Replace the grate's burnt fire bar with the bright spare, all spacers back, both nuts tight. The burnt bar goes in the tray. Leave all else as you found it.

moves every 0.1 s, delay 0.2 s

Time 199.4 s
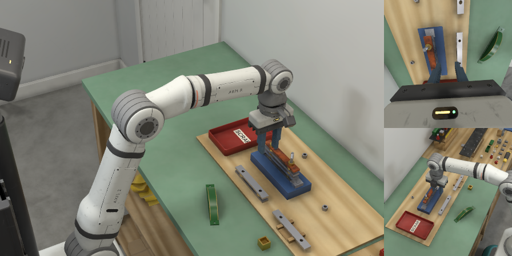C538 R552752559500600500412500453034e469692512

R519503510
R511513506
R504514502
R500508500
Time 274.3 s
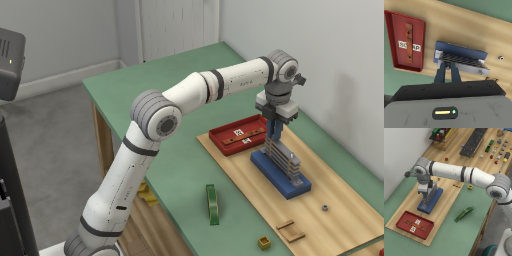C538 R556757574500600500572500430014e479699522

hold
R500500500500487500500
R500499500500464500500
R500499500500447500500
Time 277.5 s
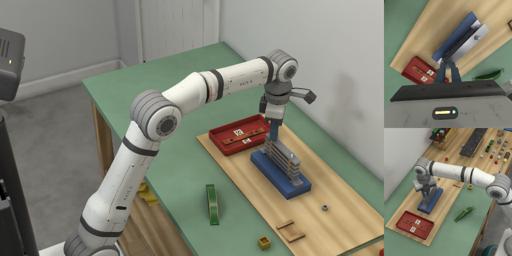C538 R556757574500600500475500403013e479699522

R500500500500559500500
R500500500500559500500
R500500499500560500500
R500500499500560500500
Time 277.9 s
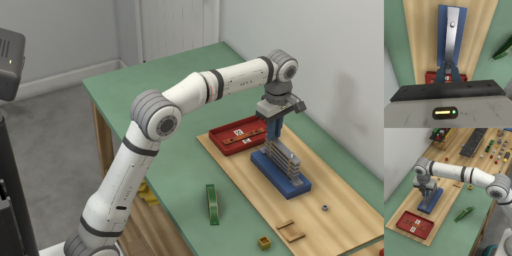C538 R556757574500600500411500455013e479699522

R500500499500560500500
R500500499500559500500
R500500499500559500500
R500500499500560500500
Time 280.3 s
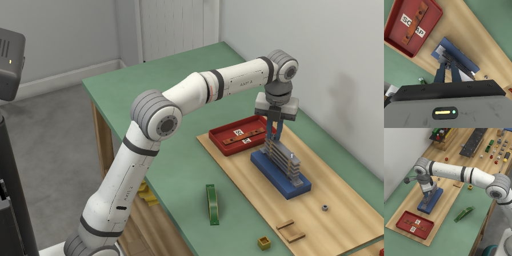C538 R556757574500600500596500472014e479699522

hold
hold
hold
hold
hold
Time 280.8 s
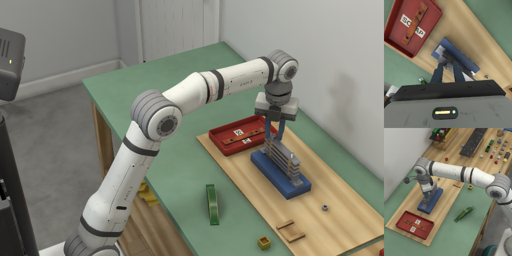C538 R556757574500600500596500471026e479699522

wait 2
R500494500
R501488499500498500504
R504487493500490500500
R509490486500479500500
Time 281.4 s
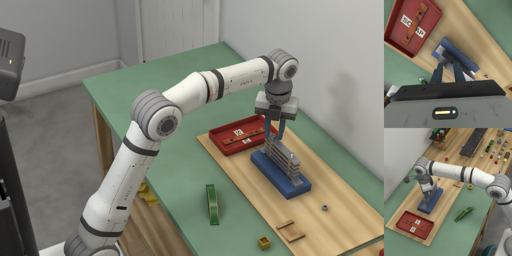C538 R556755574500600500596500471026e479699522

R516493478500465500500
R521497472500454500500
R523500468500447500500
R524501466500445500500
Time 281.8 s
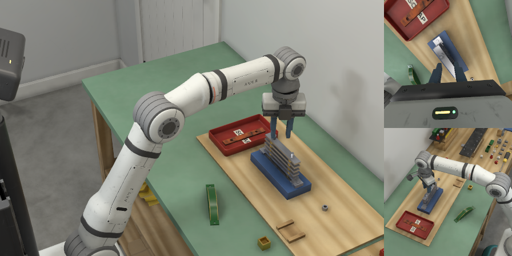C538 R561751568500600500600500508030e480699520

R524502466500444500500
R525503466500444500500
R524503467500444500500
R524505466500444500500
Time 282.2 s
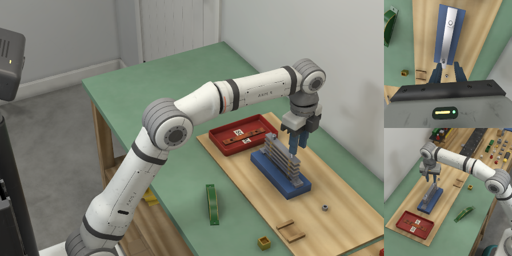C538 R571752554500600500564500577030e485701516

R524510466500444500500
R524516467499446500500
R521524472499452499500
R516530477500461500500
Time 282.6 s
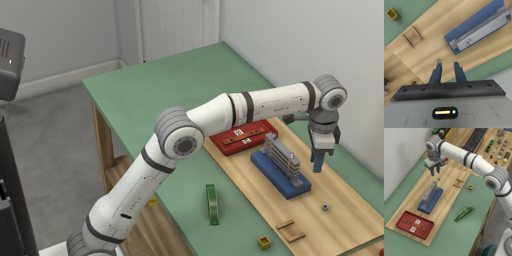C538 R582756538500600500481500598030e494705510

R510535484500473500500
R506536491500484500500
R503529496500493500500
R501519498
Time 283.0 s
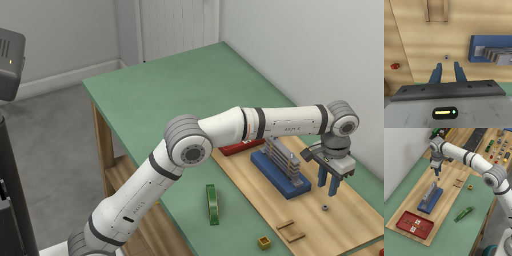C538 R587769531500600500443500582030e497707508

R500508500500499499500
R499502500
hold
hold
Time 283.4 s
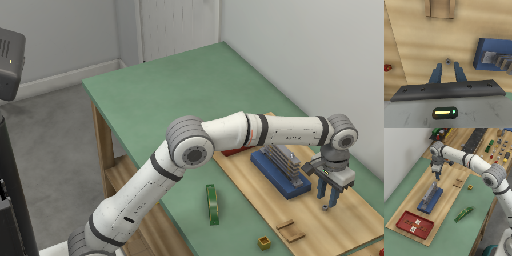C538 R588776530500600500440500580030e498708508

hold
R500503500
R500507500500501500500
R500512500
R500514500
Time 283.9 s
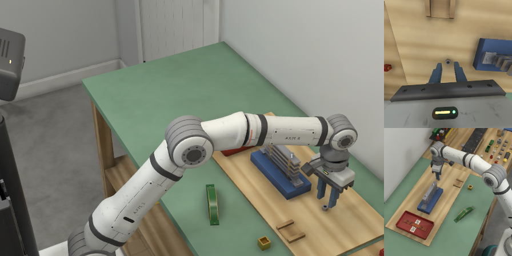C538 R588776530500600500440500580030e498707508

R500512500
R500508500
hold
hold
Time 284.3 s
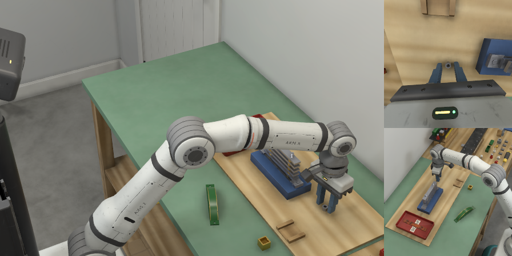C538 R588782530500600500441500580030e499708508

R500500500500500500470
hold
hold
hold
hold
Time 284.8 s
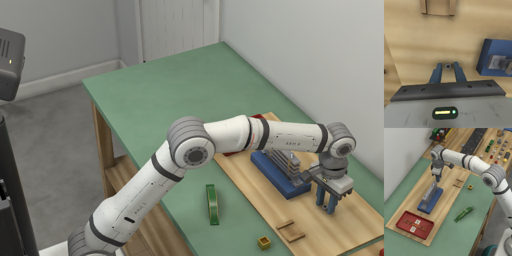C538 R588782530500600500441500580025e499708508

hold
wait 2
R500493500
R499486501500497500500
R495478505500485500500
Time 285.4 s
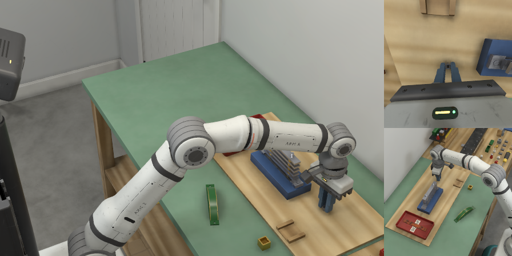C538 R588782530500600500441500580013e499708508

R492474509500471500500
R488470514500457500500
R485469516500447500500
R484468518500442500500
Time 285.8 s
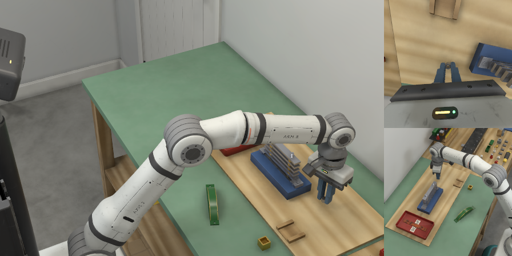C538 R586774532500600500425500566013e496706509

R484469518500440500500
R484470519500440501500
R483470519500440501500
R484471518500440500500
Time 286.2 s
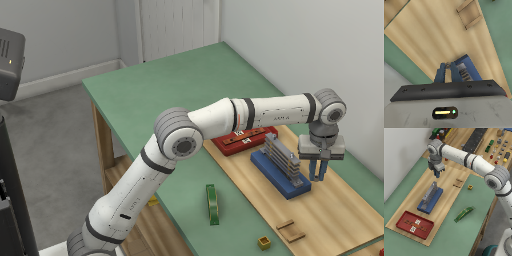C538 R580761539500600500400500492013e491703511

R484471518500440500500
R484475518500441500500
R484482518500442500500
R486495516500448501500
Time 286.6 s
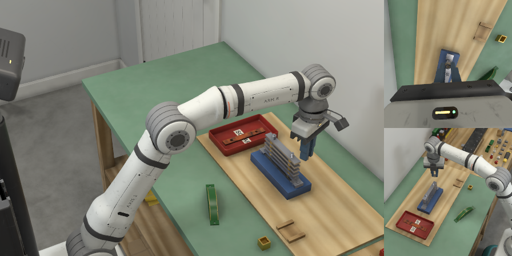C538 R573749547500600500442500419013e487701513

R488507513500457501500
R493515508501474500500
R497515503501489500500
R500509500
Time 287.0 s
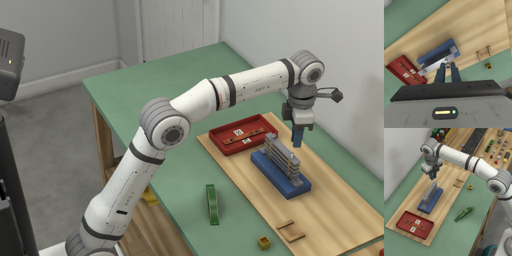C538 R567746554500600499512499401013e484699515

R501504500
R500500500500500500500
hold
hold
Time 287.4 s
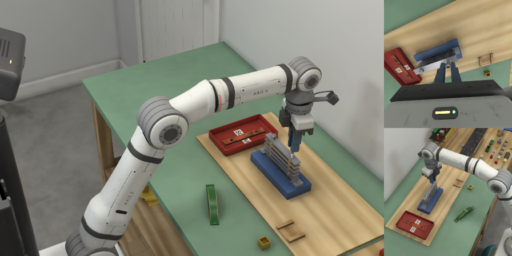C538 R566750555500600500522500402013e483699515

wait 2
R500504499
R499508499
R499509499
R499508500
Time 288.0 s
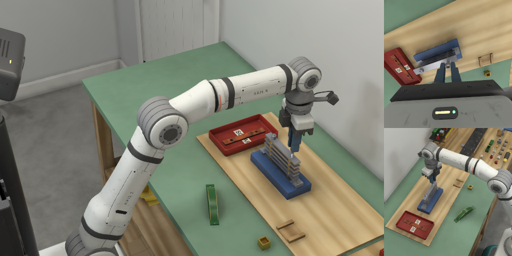C538 R567751555500600500522500402013e483699515

R500508500
R500507500
R500504500
hold
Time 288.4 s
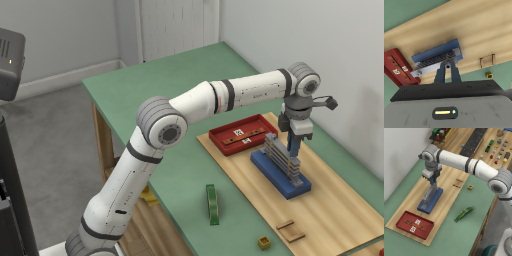C538 R566755554500600500522500402013e482699515

hold
R500502500500523500500
R500502500500546500500
R500502500500557500500
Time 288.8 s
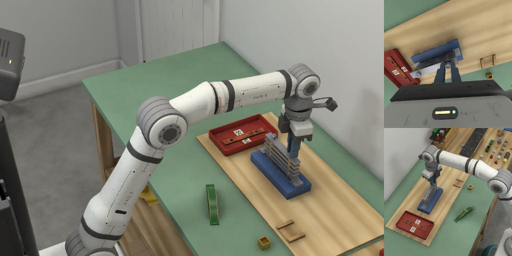C538 R566755554500600500520500402013e482699515

R500502500500559500500
R500502500499559500500
R500502500499559500500
R500502500499559500500
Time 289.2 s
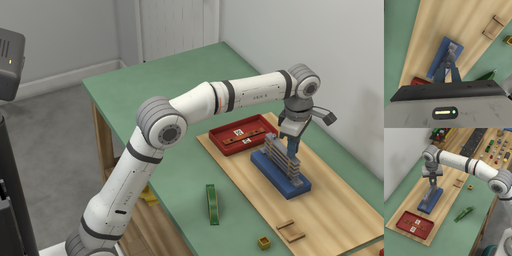C538 R566755555500600501443500418013e482699515

R500502500500559500500
R500502500500558500500
R500502500499558500500
R500502500499559500500
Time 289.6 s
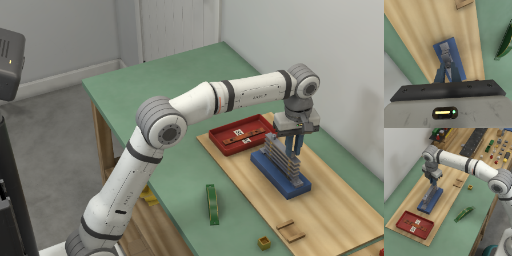C538 R567755555500600501401500488013e482698515

R500502500500559500500
R500502500500559500500
R500502500500559500500
R500502500500559500500
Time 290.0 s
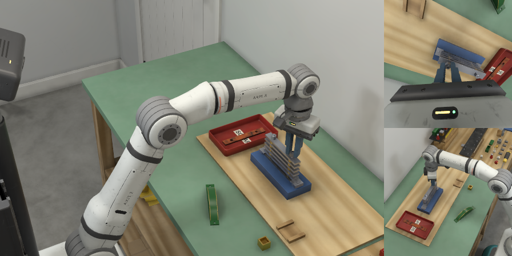C538 R567755555500600500424500565013e482699515

R500502500500558500500
R500502500500558500500
R499502500500559500500
R499502500500559500500
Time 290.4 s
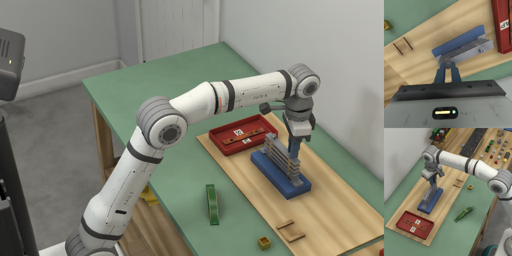C538 R567755554500600500498500600013e482699515

R499502500500559500500
R499502500500559500500
R499502500500559500500
R499502500500558500500
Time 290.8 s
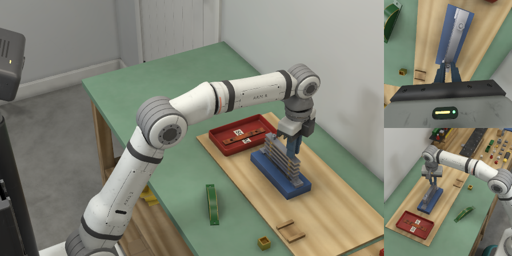C538 R567755554500600500580500560013e482699515

R499502500500558500500
R499502500500559500500
R499502500500559500500
R500502500500559500500
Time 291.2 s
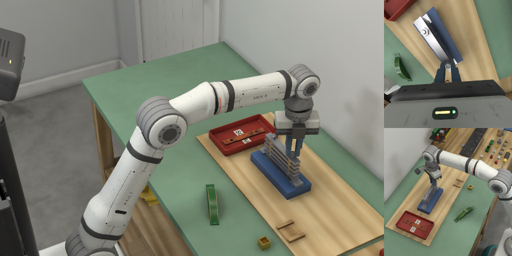C538 R567755554500600500600500492013e482699515

R500502500500555500500
R500502500500535500500
R500502500500514500500
hold
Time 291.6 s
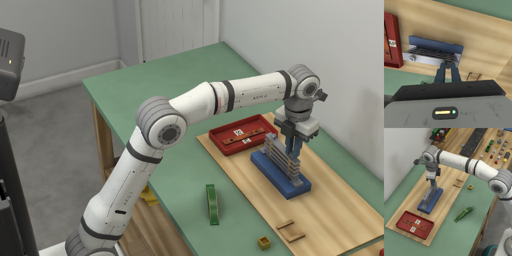C538 R566755554500600500565500424013e482698515

hold
R500502500500500500510
R500502500500500500508
hold
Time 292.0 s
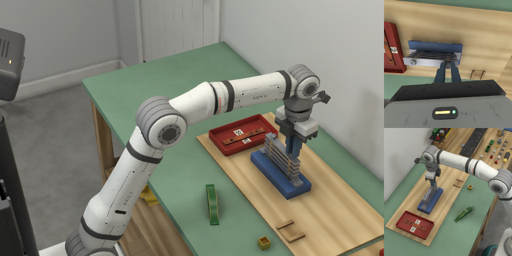C538 R566755554500600500561500420013e482698515

hold
R500500500500496500500
R500500500500476500500
R500499500500454500500
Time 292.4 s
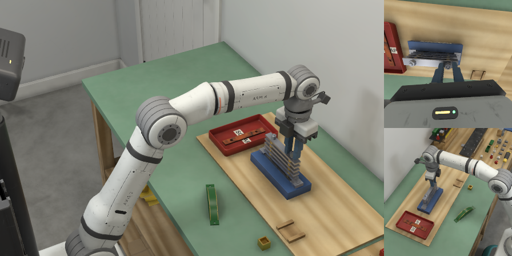C538 R566756554500600500561500421021e482698515

R500498500500442500500
R500499500500440500500
R500500500500440500500
R500500500500439500500
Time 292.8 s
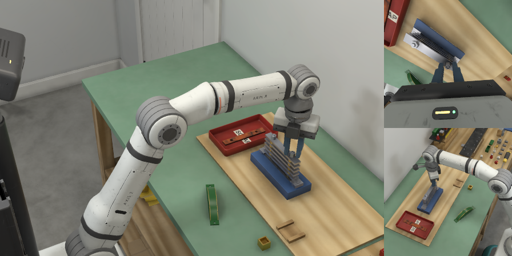C538 R567756554500600500597500474021e482699515

R500499500500439500500
R500499500500440500500
R500500500500440500500
R499500500500439500500
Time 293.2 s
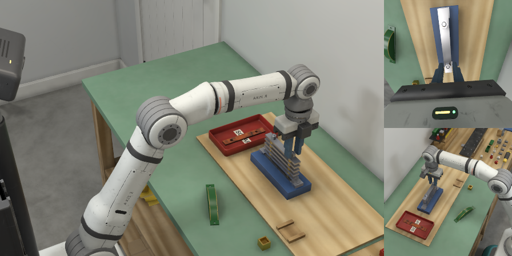C538 R567756555500600500582500557021e482699515

R499500500500439500500
R500499500500440500500
R500500500500440500500
R500500500500439500500
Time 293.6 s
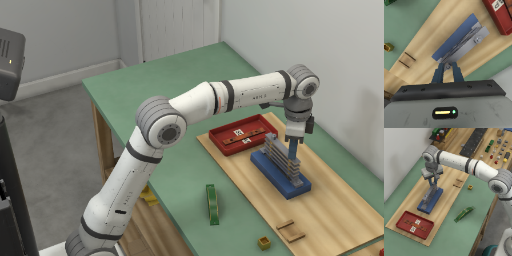C538 R566756555500600500509500600021e482698515

R500500500500439500500
R500500500500440500500
R500500500499440500500
R500500500499439500500
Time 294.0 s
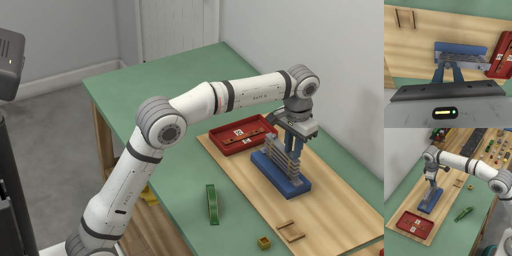C538 R567756555500600500430500571021e482698515

R500500500500439500500
R500500500500440500500
R499499499500440500500
R500499500500439500500
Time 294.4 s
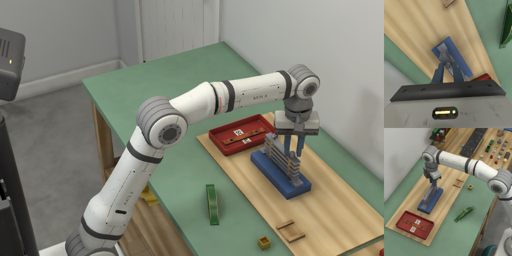C538 R567756555500600500400500492021e482699515

R500500500500439500500
R500500500500443500479
R500500500500464500500
R500499500500486500500
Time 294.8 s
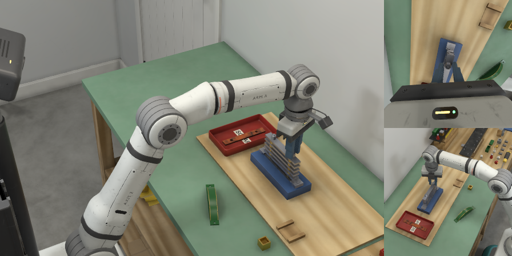C538 R566756555500600500442500418021e482698515

R500500500
hold
hold
R500500500500504500500
R500500500500524500500
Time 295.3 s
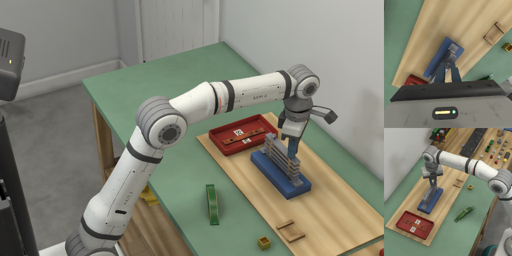C538 R566756555500600500461500408013e482698515

R500500500500546500500
R500500500500558500500
R500500500500561500500
R500500500500561500500
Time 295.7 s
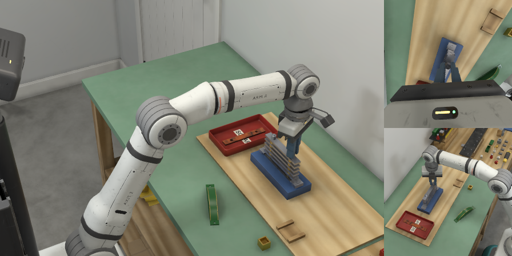C538 R566756555500600500433500425013e482699515

R500500500500560500500
R500500500500560500500
R500500500500561500500
R500500500500561500500
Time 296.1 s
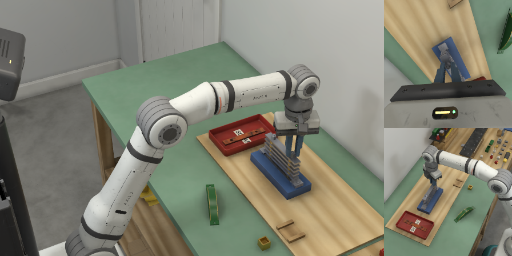C538 R567756555500600500401500514013e482699515

R499500500500561500500
R499500500500560500500
R499500500500560500500
R499500500500561500500
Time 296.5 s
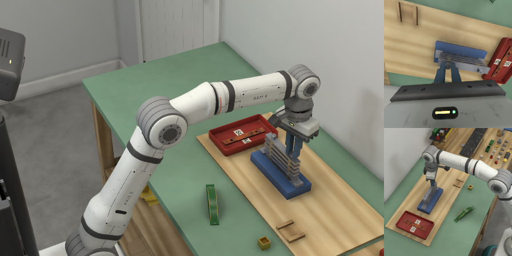C538 R567756555500600500447500585013e482699515

R499500500500561500500
R499500500500560500500
R499500500499560500500
R499500500499561500500
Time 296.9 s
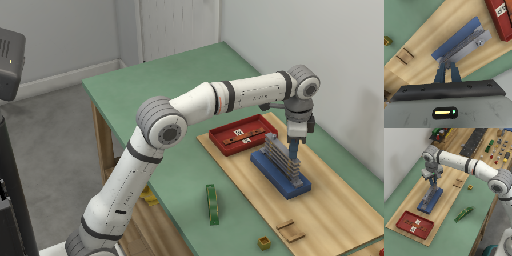C538 R567756554500600500521500598013e482698515

R499500500500561500500
R499500500500561500500
R500500500500560500500
R500500500500560500500
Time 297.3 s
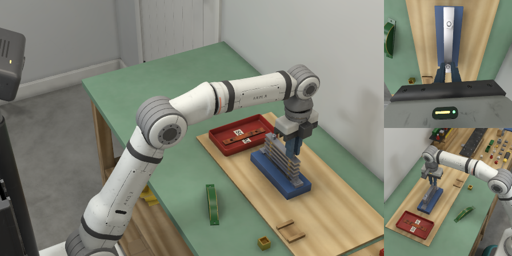C538 R567756554500600500588500547013e482698515

R500500500500561500500
R500500500500561500500
R500500500500557500500
R500500500500536500500
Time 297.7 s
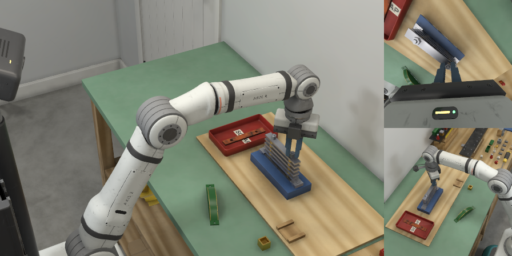C538 R567756554500600500593500463013e482699515

R500500500500514500500
hold
hold
R500500500500500500510
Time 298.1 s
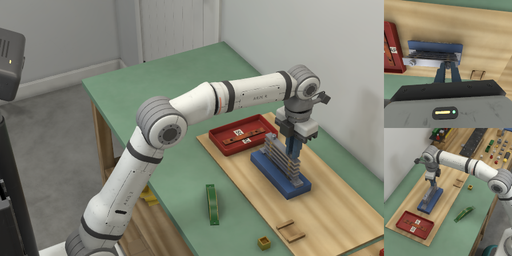C538 R566756554500600500560500420013e482699515

R500500500500500500508
hold
hold
R500500500500496500500
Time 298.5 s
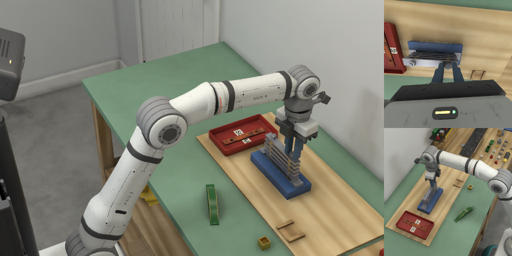C538 R567756554500600500560500420023e482699515

R500500500500476500500
R500499500500454500500
R499499500500442500500
R499500500500439500500
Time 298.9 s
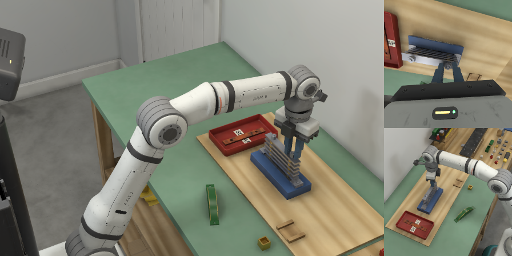C538 R567756555500600500577500436021e482699515

R500500500500439500500
R500500500500440500500
R500500500500440500500
R500499500500439500500
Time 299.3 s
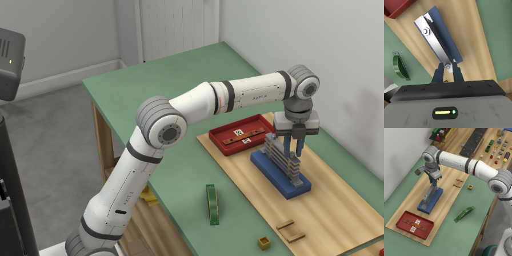C538 R567756555500600500599500517021e482698515

R500499500500439501500
R500500500500440501500
R500500500500440500500
R500500500500439500500
